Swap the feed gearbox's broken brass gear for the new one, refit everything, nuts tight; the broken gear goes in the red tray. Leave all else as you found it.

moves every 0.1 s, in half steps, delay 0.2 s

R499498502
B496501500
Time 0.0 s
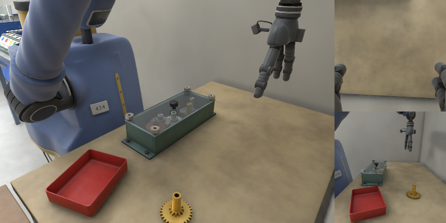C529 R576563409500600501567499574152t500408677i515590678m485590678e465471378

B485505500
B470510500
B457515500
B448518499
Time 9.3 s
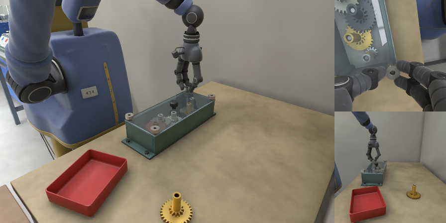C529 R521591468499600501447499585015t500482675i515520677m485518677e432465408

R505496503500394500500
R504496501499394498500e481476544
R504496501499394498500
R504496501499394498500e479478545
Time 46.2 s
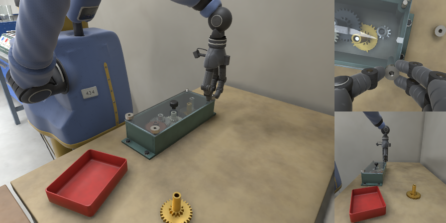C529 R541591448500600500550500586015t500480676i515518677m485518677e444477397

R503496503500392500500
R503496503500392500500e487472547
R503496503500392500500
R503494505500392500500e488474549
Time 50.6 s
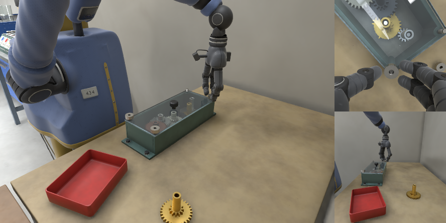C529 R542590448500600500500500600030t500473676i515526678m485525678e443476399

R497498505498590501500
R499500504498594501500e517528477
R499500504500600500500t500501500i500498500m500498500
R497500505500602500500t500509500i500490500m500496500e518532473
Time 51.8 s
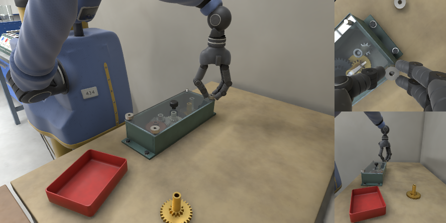C529 R541590449500600501600500507016t500480676i515518678m485520677e450488387

R502498499500404500500i500488496m500489496
R502498499500394500500t500515494i500489496e484472525
R504498499500394500500t500514495i500490497m500491497
R504498499500394500500t500513495i500491497m500492497e483470531
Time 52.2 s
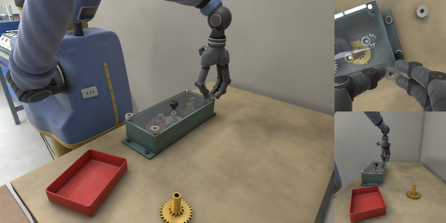C529 R541590449500600501585500553016t500480676i515518677m485520677e448485390

R504498501500394500500t500512496m500492498
R504498501500396500500m500493498e484470533
R504498501502394499500t500512496i500491497
R505498503502392499500e485470537
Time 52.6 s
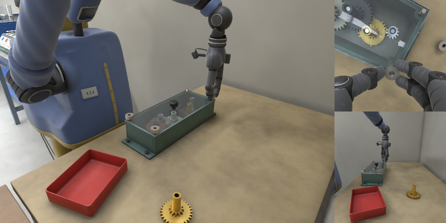C529 R541590448500600500525500597017t500480676i515518678m485520677e445478397

R505498505500390500500t500511496i500491497
R505498505500390500500
R505498505500390500500e487474545
R503498505502390499500
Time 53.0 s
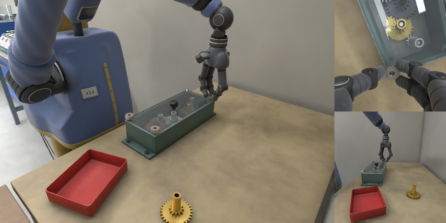C529 R542590448499600500460500591017t500481676i515518678m485521678e441472405

R502498508502388499500e484472550
R502498508500388500500
R502498508500386500500
R500498508500386500500
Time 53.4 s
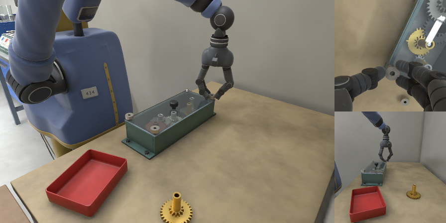C529 R542590448499600500407499536017t500481676i515519678m485521678e438466414

R500498506502384499500e485478553
R498498507502386499500
R497498505500386500500
R497498503500384500500
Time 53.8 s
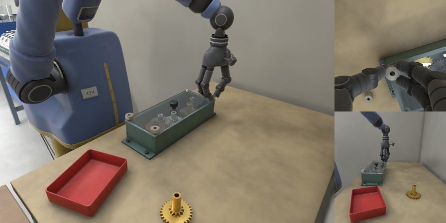C529 R543590449500600500415500447017t500481676i515519678m485521678e435461426

R497498503500386500500e492486558
R497498503501386502500
R496498501501386502500
R498498499502386499500
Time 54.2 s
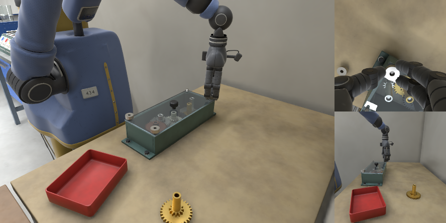C529 R542590450500600499482500402017t500481676i515518678m485521678e432457438

R498498499502386499500e499496558
R498498499500412500500t500506498i500496499m500496499
R500498500498458501500t500501500i500501500m500501500e503502512
R500498500500512500500t500499500i500502500m500502500e504504460
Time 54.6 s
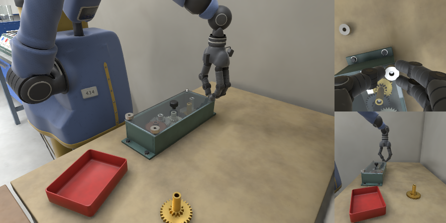C529 R541590450500600500552500415017t500480676i515518678m485520678e431455450

R500496500500560500500t500498500i500503500m500503500
R502496501500592500500t500497499i500504500m500504500
R503496503499606498500t500497499i500504500
R503498503499612498500m500501500
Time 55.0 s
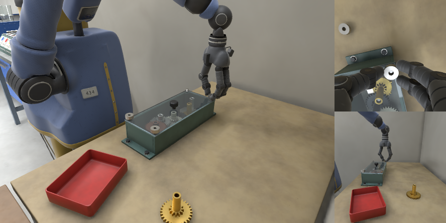C529 R541590449500600500544500410023t500477677i515520678m485523678e431455447

R501498502498614501500t500498500i500503500
R501500502498614501500
R502498501498614501500i500502500e517520446
R502498501499614498500t500499501m500501500
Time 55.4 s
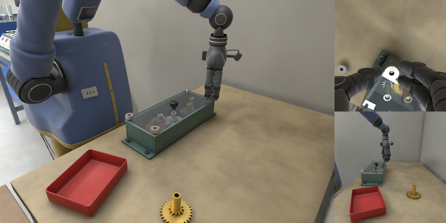C529 R542590449500600500466500406028t500474676i515524678m485525678e432458434

R500498500499614498500
R500500500498614501500e520524449
R500498500498614501500
R501498502498612501500e521528455
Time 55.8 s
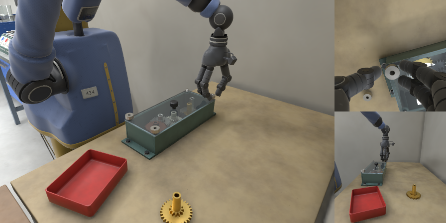C529 R542589449500600500407501462030t500473677i515525678m485526678e435462421

R498500501500610500500
R498500501500610500500e519530454
R498498501498608501500
R499498502498608501500
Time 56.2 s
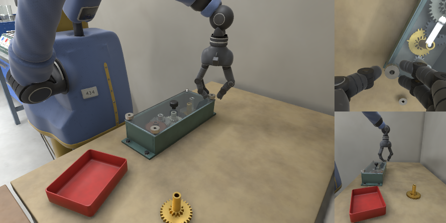C529 R542590448500600501409500541030t500473677i515526678m485526678e439468411

R499498502500608500500e520532458
R498500501500606500500
R497500503498600501500
R497500503498592501500e515522478
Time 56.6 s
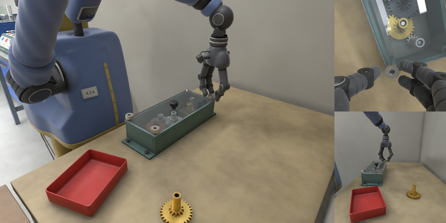C529 R542590448500600501456500590030t500473677i515526678m485526678e442474401

R497498503498592501500e509514485
R497496505500596500500
R497500505500600500500e518530473
R499500502500602500500
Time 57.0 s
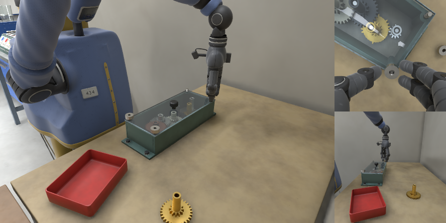C529 R541589448500600500533500594030t500473677i515526678m485526678e444478396

R497500505498604501500t500504500i500497500m500497500e519530477
R498500507498604501500t500506500i500495500m500490500
R500500506498602501500t500506500i500495500m500495500e519532478
R501500504500574500500t500506500i500495500m500495500
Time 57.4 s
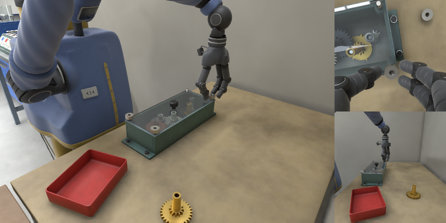C529 R541590448500600500588500547027t500475677i515524678m485525678e448484390

R499500504500534500500t500501500i500495500m500500499
Rt500504498i500498499m500497499
Rt500508497i500496498m500494498
R501498502500498500500t500509497i500495498m500492498
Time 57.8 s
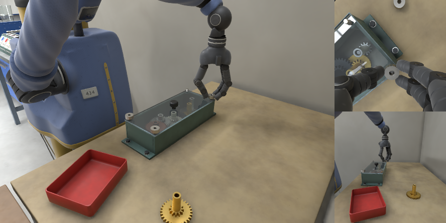C529 R541590449500600501600500506019t500479677i515520678m485521678e450489387

R501498502500468500500t500509497i500494498
R500498500500428500500e489480515
R502498499500404500500t500510496
R502498499500398500500t500511496i500494498m500492498e486470524
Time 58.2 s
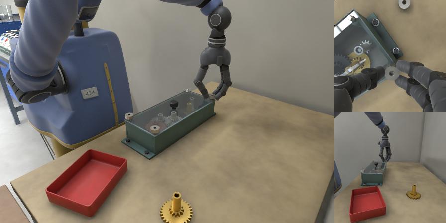C529 R541590449500600501598500522017t500480677i515519678m485519678e450489387

R502498499500396500500t500512495i500493497m500491497
R502496501500396500500e485470529
R502496501500396500500
R502498501500396500500i500493498e486472533
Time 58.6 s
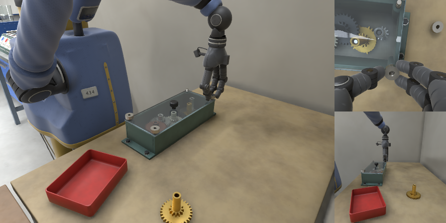C529 R541590448500600500557500582017t500480676i515519677m485519678e447482392

R502496501500396500500
R503496503500394500500e487470538
R505498503500394500500
R503496503500392500500e487470545
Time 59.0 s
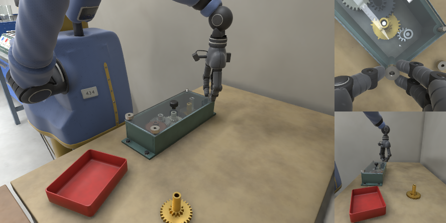C529 R542590448500600500485500599017t500480676i515519678m485519678e443476399

R503498503500392500500
R503496505500390500500
R502496506500390500500e486474549
R502498506500390500500
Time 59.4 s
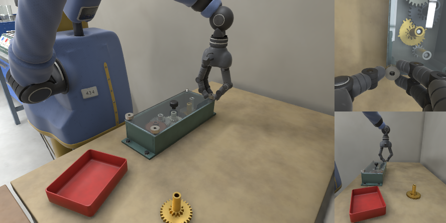C529 R542590448500600500426500568017t500480676i515519678m485519678e440469408

R500496506500388500500e485474553
R499496504500388500500
R499496504500386500500
R499496504502386499500e487480553
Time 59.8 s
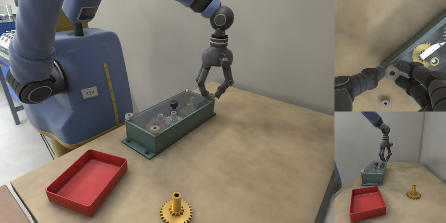C529 R542590449499600500401499483017t500481676i515519678m485519678e437464419

R499496502502386499500
R499496502500386500500
R499496502500386500500
R499496502500386500500
